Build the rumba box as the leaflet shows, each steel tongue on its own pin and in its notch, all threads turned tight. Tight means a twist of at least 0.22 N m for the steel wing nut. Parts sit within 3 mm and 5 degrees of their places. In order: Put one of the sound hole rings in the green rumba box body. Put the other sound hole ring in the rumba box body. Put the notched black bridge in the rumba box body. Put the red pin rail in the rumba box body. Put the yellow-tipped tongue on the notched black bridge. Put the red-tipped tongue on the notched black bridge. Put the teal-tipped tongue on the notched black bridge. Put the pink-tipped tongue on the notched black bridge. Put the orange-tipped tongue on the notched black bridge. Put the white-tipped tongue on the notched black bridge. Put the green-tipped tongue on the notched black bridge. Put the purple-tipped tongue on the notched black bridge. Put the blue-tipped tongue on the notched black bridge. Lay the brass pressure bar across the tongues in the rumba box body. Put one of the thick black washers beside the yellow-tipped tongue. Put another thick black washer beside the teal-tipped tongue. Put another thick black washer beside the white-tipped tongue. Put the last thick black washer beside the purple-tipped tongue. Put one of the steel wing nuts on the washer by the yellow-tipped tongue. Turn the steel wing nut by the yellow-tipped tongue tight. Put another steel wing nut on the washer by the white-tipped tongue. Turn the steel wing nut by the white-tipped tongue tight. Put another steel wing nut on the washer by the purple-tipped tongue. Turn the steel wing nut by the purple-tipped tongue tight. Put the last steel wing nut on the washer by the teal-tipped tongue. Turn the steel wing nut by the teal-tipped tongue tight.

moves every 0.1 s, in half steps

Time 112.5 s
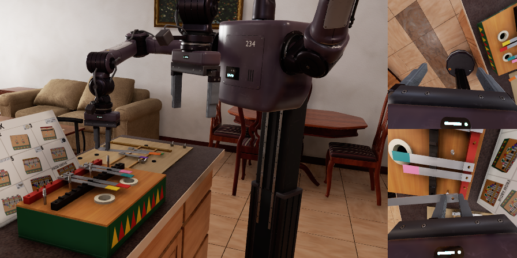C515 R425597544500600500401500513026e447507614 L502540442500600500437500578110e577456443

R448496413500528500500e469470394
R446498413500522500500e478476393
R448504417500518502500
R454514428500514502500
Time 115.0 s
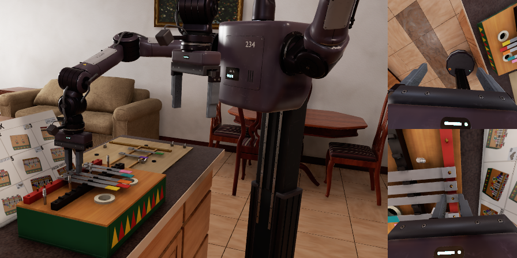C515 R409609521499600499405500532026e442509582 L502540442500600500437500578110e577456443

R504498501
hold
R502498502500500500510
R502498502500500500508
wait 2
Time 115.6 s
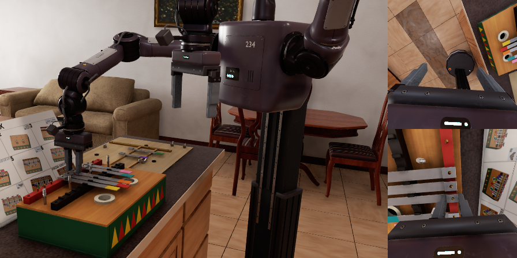C515 R409609521499600499405500532031e442509582 L502540442500600500437500578110e577456443

hold
hold
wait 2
R504474501
R505448505
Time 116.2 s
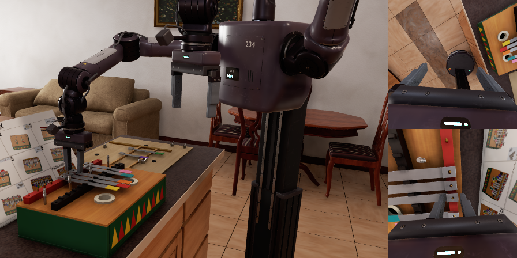C515 R409607521500600499405500532034e442509583 L502540442500600500437500578110e577456443

R510444526e500472528
R517454547e501472547
R522466566
R527480577502500500504
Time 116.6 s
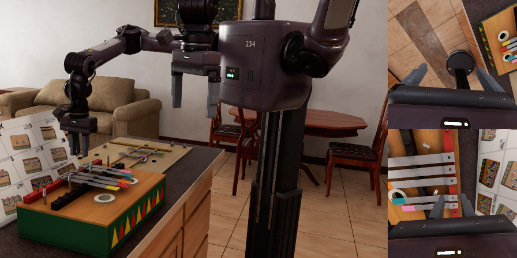C515 R412597530499600499405500532034e442503595 L502540442500600500437500578110e577456443

R529490589
R532494596500500498500
R534500596
R533508592
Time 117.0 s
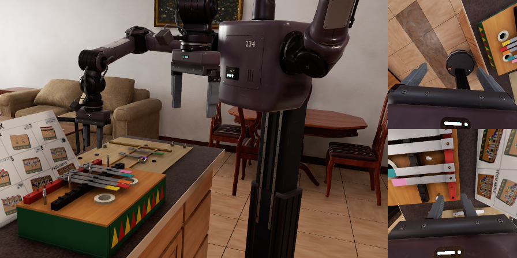C515 R419596550500600499405500532038e447504615 L502540442500600500437500578110e577456443

R531530588
R530550583
R529562579
R527566577502498500500
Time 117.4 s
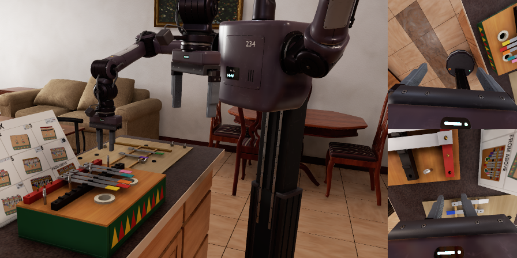C515 R425606569500600499405500532038e456507630 L502540442500600500437500578110e577456443

R527568577
R525566575500500500500
R524558566
R520546554
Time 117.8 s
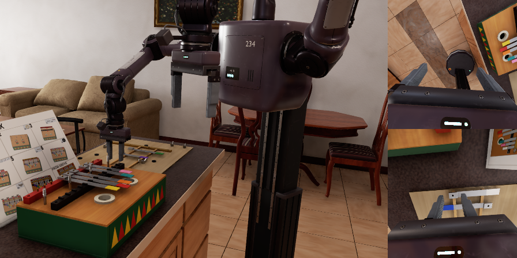C515 R430621585500600500405500531038e462510638 L502540442500600500437500578110e577456443

R512526530
R505506507500500500500
hold
hold
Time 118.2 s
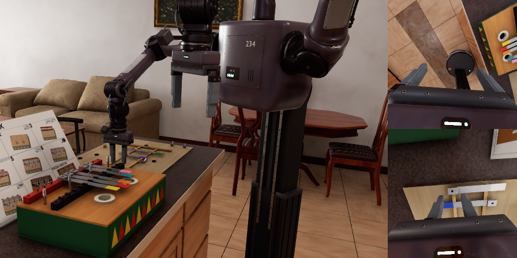C515 R431624589500600500405500531038e464510639 L502540442500600500437500578110e577456443

hold
hold
R502516502
R502536502
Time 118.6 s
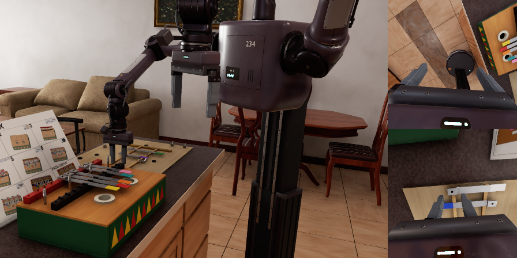C515 R431626589500600500405500531038e463510638 L502540442500600500437500578110e577456443

R502544500
R502540498
R504524499
R504510501
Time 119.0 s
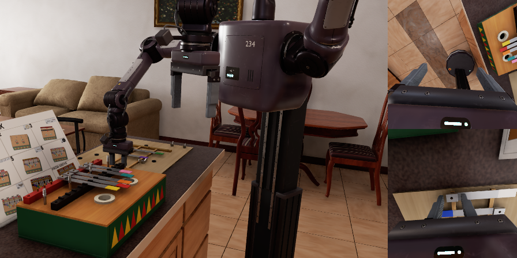C515 R431634589501600500405501531038e460512634 L501540442500600500437500578110e577456443

hold
hold
R502498500500500500462
hold
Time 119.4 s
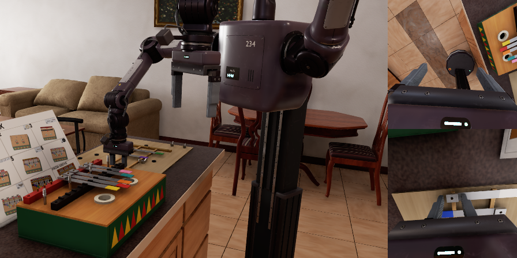C515 R431635589501600500405500531038e459512634 L502540442500600500437500578110e577456443

R502498498
hold
hold
hold
hold
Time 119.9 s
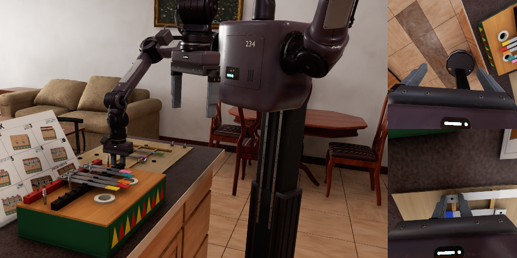C515 R431635589501600500405501531026e459512634 L502540442500600500437500578110e577456443

hold
R502470498500496500500
R501438496500490500500
R500414490500476502500
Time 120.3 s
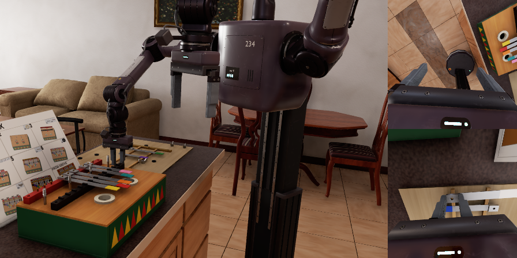C515 R431626588501600500403501525025e462511637 L501540442500600500437500578110e577456443

R498402484500462502500
R496412475502446500500
R494432471502434498500
R491450466500430500500
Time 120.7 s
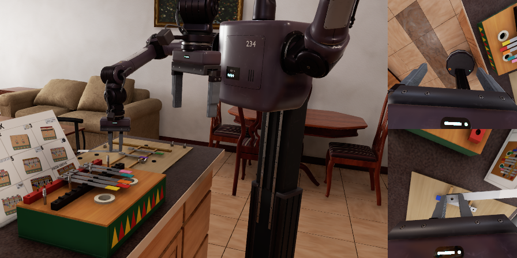C515 R429609583500600500402500482025e465509640 L502540442500600500437500578110e577456443

R491462466500428500500
R495468469500428500500
R494470471500430500500
R495472469500430500500e477492476
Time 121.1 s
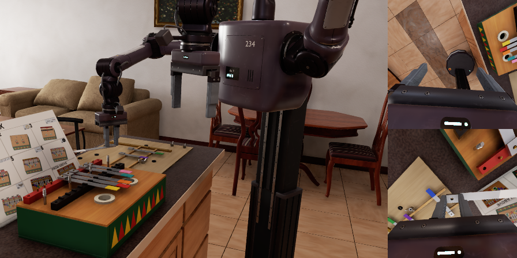C515 R427603577500600500421501439025e461508637 L501540442500600500437500578110e577456443

R495474469500428502500e476490474
R493476469500428502500e478492474
R493480469500430500500e478492472 Le493502503
R493484469500430500500
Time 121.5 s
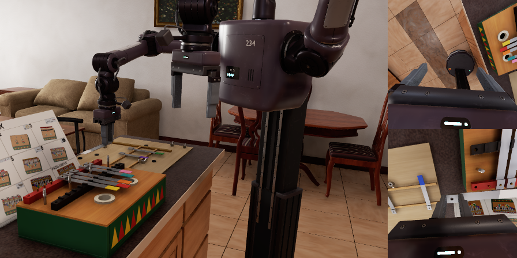C515 R425598570500600501464501407025e457506632 L502540442500600500437500578110e577456443

R493488469500428500500
R495494469500428500500
R495498469500430502500
R495498469498430502500
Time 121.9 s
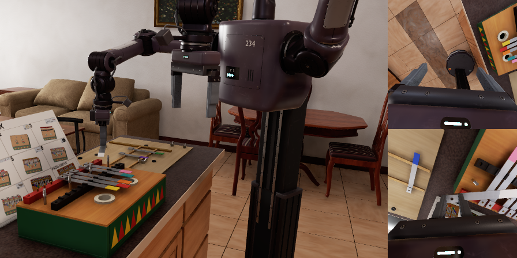C515 R422597562499600501525501403025e453505626 L502540442500600500437500578110e577456443

R495498469498428500500
R495500469500428500500e481490465
R493502469500428502500e481488463
R493500469500428502500
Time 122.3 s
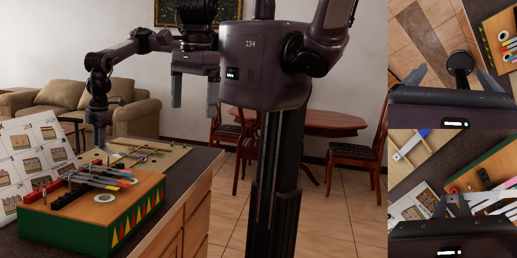C515 R420598555499600500572501431025e450504620 L502540442500600500437500578110e577456443

R493502467500430500500
R492506460500438500500
R492510460500450500500
R494526473500470500500
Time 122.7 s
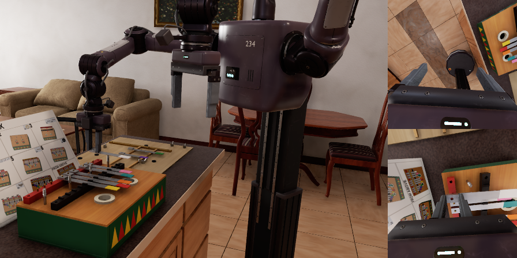C515 R418600547499600500594501467025e446503611 L502540442500600500437500578110e577456443

R500540486
R503528496
R504508503
R504498503
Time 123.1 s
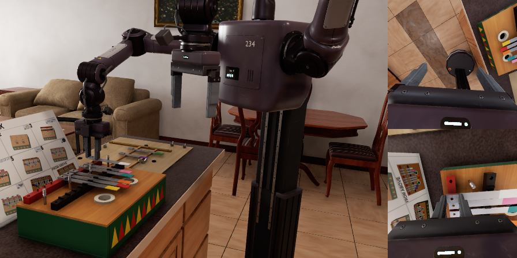C515 R418605546499600500595501468025e445505608 L502540442500600500437500578110e577456443

hold
hold
hold
R502500498
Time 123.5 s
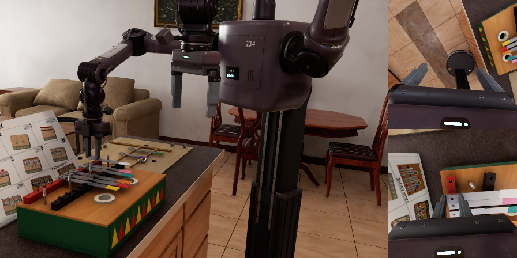C515 R418605546499600500595501468025e445505608 L502540442500600500437500578110e577456443

R504502499
R504506499
R504510499
R504514501
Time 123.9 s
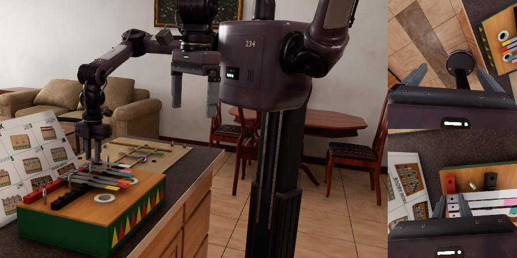C515 R418607546499600500595501468025e445506608 L502540442500600500437500578110e577456443

R504514503
R504508501
hold
hold
R502500500500500500510
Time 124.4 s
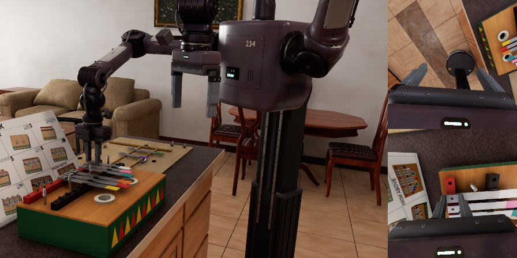C515 R418609546499600500595501468025e445507607 L502540442500600500437500578110e577456443

R502500500500500500508
hold
hold
hold
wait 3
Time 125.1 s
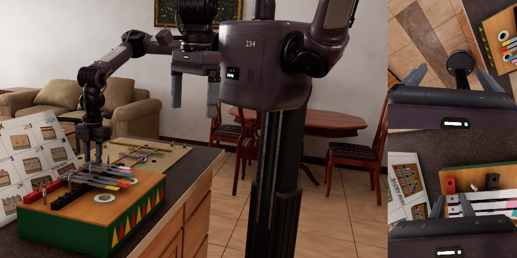C515 R418609546500600500595500468034e445507607 L502540442500600500437500578110e577456443

R504476503500502500500
R505452509500506500500
R505446523500518502500
R506454539500530500500
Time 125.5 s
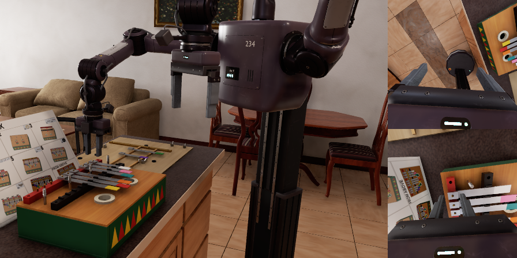C515 R418602548499600500593501462033e446505612 L502540442500600500437500578110e577456443

R508468544500532500500e514486530
R506480543500534500504e514492530
R507490560500546500500
R509496578500560500500
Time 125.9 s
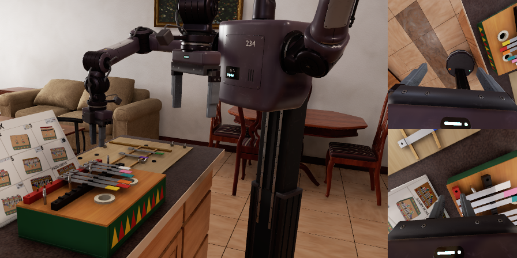C515 R419597557499600500581501441033e451504622 L502540442500600500437500578110e577456443

R511504589500568500500
R513514591502568498500
R511518591500568500500
R509518588500570500500
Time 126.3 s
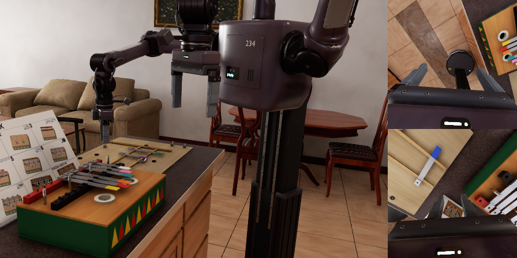C515 R421599577500600500542500409037e461507636 L502540442500600500437500578110e577456443

R511520589500568500500
R511522589500568500500
R511522589500568500500
R511522589502568500500e548512531
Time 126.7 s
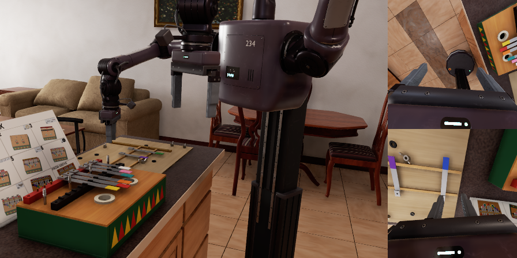C515 R422604599500600500483500401037e472509646 L502540442500600500437500578110e577456443

R511522589502568500500
R509520588500570500500
R511520589500570500500
R511522589500568500500e536508517
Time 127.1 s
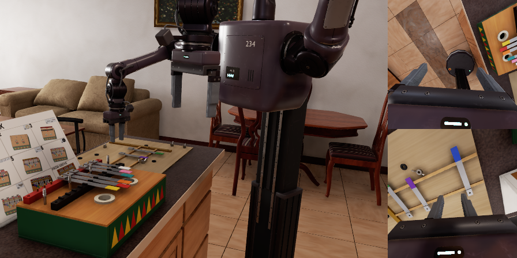C515 R424610619500600500435500424037e483511653 L502540442500600500437500578110e577456443

R511522589500568500500e534512515
R511520589502568500500e530508513
R511522589502568500500e521508507
R509522588500568502500e519510507
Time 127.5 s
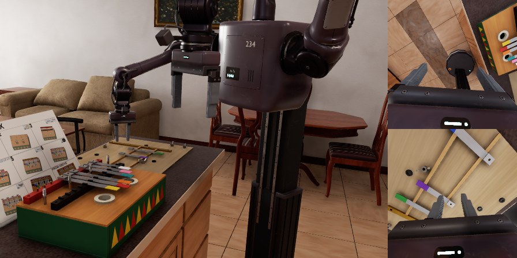C515 R426615639501600500406501467037e490513656 L502540442500600500437500578110e577456443

R509522588500568502500e516510504
R512522593502568500500
R510520593500560500500
R512524597500550500500
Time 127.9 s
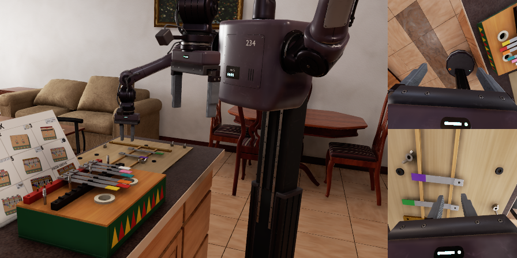C515 R428620656500600500401500512037e493515656 L502540442500600500437500578110e577456443

R510520582502530500500
R507514564502512502500
R503504533
R505498509
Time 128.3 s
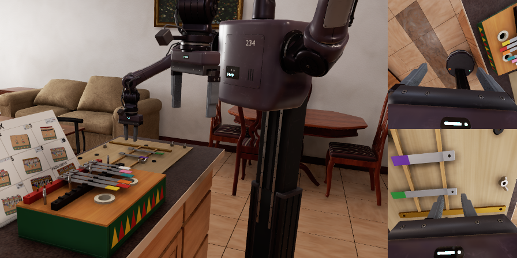C515 R429624673500600500405500531037e491516656 L502540442500600500437500578110e577456443

hold
hold
hold
R502498500
